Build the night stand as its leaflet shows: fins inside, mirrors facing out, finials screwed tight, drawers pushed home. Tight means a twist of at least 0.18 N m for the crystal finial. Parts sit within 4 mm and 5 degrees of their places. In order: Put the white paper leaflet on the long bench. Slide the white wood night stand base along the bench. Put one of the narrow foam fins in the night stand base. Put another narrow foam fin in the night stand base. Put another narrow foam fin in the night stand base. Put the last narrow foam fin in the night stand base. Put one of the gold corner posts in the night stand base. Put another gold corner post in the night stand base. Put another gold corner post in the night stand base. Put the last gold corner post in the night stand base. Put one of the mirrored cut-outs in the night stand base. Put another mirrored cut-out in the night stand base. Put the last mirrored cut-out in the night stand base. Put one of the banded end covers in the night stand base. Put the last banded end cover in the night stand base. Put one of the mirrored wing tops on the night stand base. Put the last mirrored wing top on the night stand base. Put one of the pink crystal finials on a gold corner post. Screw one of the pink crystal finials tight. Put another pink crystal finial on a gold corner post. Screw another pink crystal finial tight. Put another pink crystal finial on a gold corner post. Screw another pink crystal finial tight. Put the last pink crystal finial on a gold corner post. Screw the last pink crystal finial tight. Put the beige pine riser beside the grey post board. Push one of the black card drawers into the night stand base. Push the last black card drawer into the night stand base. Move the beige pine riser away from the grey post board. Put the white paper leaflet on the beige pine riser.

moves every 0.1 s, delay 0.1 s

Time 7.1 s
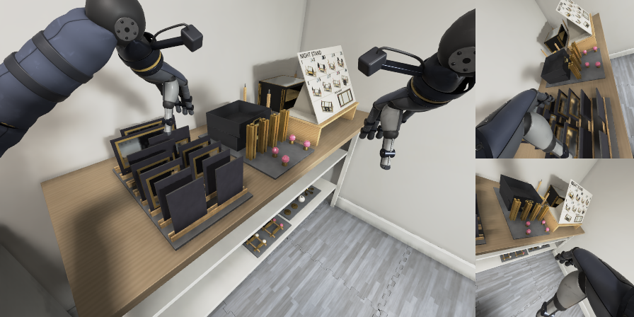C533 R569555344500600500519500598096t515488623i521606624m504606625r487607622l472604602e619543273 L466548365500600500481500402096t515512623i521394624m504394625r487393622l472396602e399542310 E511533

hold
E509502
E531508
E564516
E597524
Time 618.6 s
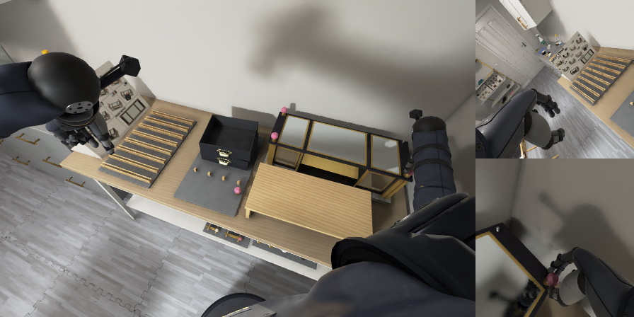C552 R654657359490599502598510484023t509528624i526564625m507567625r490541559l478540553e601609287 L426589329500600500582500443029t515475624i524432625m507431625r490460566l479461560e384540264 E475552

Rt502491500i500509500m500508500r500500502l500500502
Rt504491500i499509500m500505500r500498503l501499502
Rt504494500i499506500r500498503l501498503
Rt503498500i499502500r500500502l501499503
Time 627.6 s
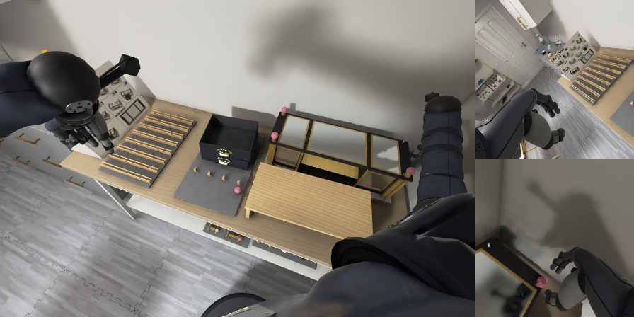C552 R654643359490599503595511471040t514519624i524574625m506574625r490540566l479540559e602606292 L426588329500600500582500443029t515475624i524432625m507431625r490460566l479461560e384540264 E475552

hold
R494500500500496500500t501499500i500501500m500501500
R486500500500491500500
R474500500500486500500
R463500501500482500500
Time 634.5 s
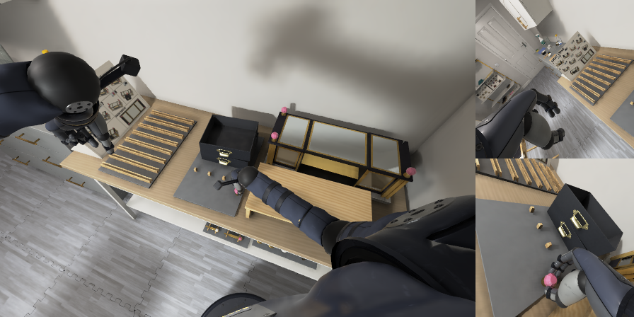C552 R500696363503599490473511596022t515526624i524563625m507562625r490540559l479541554e561628289 L426588329500600500582500443029t515475624i524432625m507431625r490460566l479461560e384540264 E475552

R500496500r500501498l500501498
R500489500
R500477500
R500465500r500501499
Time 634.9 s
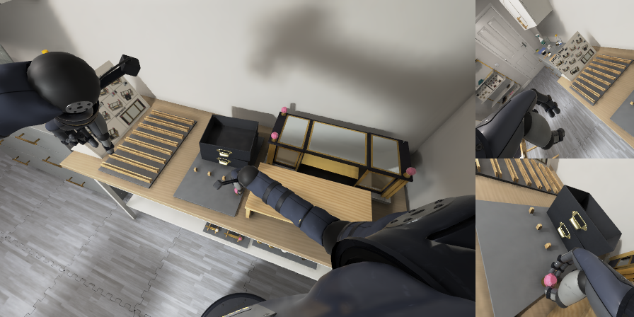C552 R500693363503599490473511596022t515525624i524563625m507562625r490541557l478542552e563628289 L426588329500600500582500443029t515475624i524432625m507431625r490460566l479461560e384540264 E475552

R500455500
R499449499
R499445499t501512497i499494498m499494498r500502499e508493511
R498443499t501514497m499493498
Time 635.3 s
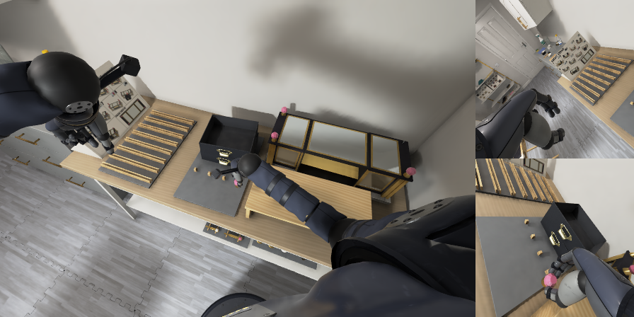C552 R500674363503599490473510596022t515526624i524563625m507562625r490542556l478542551e566626292 L426588329500600500582500443029t515475624i524432625m507431625r490460566l479461560e384540264 E475552

R497443499i499493498
R496444498499499500500
R494446497t501514496m500493497
R492452495500498500500
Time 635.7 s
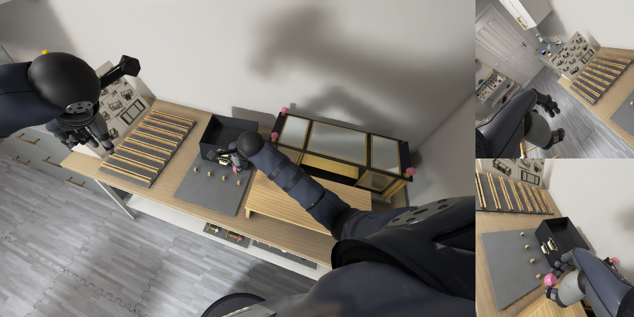C552 R499650362503599490473510596021t515526624i524563625m506562626r490543556l478542551e565623298 L426589329500600500582500443029t515475624i524432625m507431625r490460566l479461560e384540264 E475552

R491467495500498500500
R491487495499498500500
R493500496
hold
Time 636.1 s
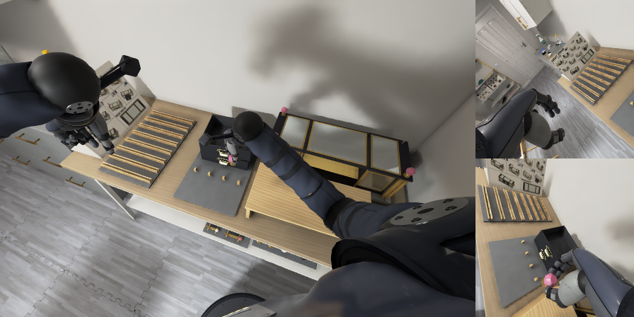C552 R495639360503599490470511595021t515526624i524563625m506561626r490543556l478542551e562622301 L426589329500600500582500443029t515475624i524432625m507431625r490460566l479461560e384540264 E475552

R500501499
hold
hold
B500500497
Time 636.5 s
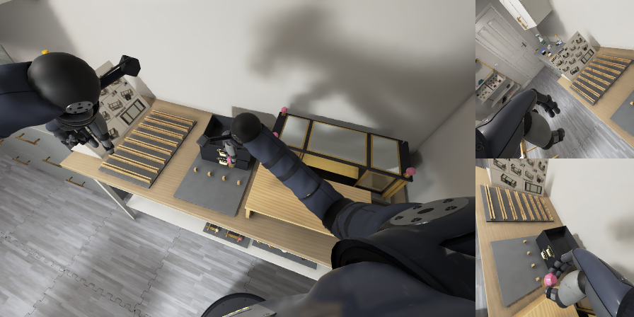C552 R495639359503599490470511595021t515526624i524563625m506561626r490543556l478542551e562622301 L426589329500600500582500443029t515475624i524432625m507431625r490460566l479461560e384540264 E475552

B500500490
B500500479
B500500467
R502500501 L503500501 B500500456
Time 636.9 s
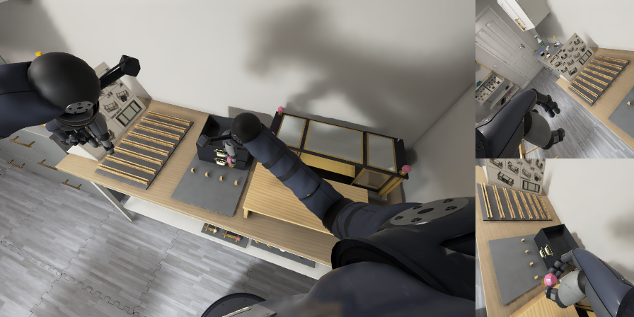C552 R495639359503599490470511595021t515526624i524563625m506561626r490543556l478542551e562622301 L426589329500600500582500443029t515475624i524432625m507431625r490460566l479461560e384540264 E475552

R503500501 B500500447
B500500439
B500500432
L501499500 B500500426
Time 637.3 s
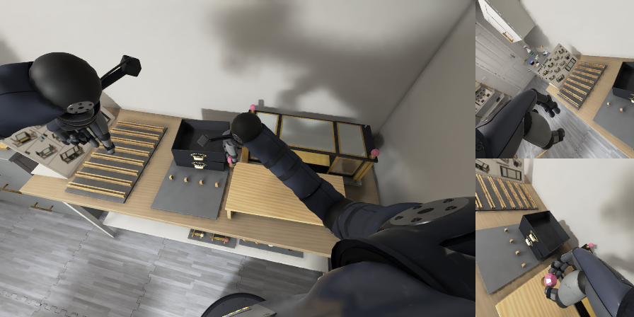C552 R495639359503599490470511595021t515526624i524563625m506561626r490543556l478542551e564622299 L426589329500600500582500443029t515475624i524432625m507431625r490460566l479461560e385540267 E475552

R501499499 B500500423
B500500421
B499500420
B499500421
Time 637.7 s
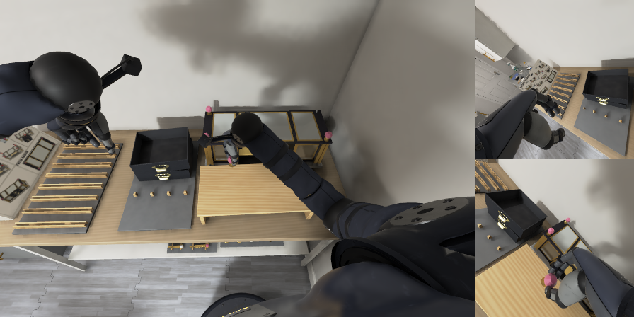C552 R495639359503599490470511595021t515526624i524563625m506561626r490543556l478542551e562622301 L426589329500600499582500443029t515475624i524432625m507431625r490460566l479461560e384540264 E475552

L500500499 B500500424
B500500428
B500500434
R499500500 B500500442
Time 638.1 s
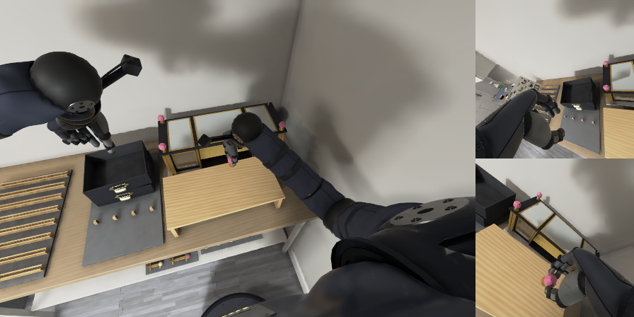C552 R495639359503599490470511595021t515526624i524563625m506561626r490543556l478542551e564622299 L426589329500600499582500443029t515475624i524432625m507431625r490460566l479461560e385540267 E475552

B500500451
B500500461
L499499498 B500500472
R498499499 L498500498 B500500483
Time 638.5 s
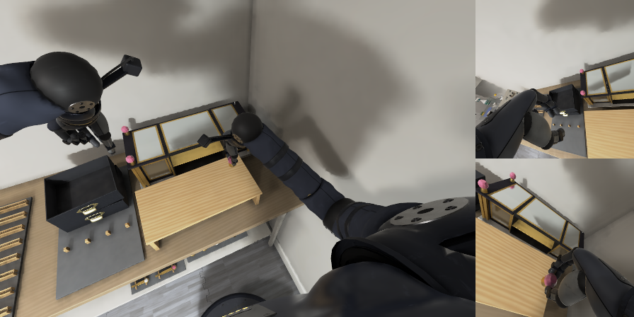C552 R495639359503599490470511595021t515526624i524563625m506561626r490543556l478542551e563622300 L426589329500600499582500443029t515475624i524432625m507431625r490460566l479461560e384540265 E475552

R497500499 L497500498 B501500493
B509500499
B523500501
B537500501
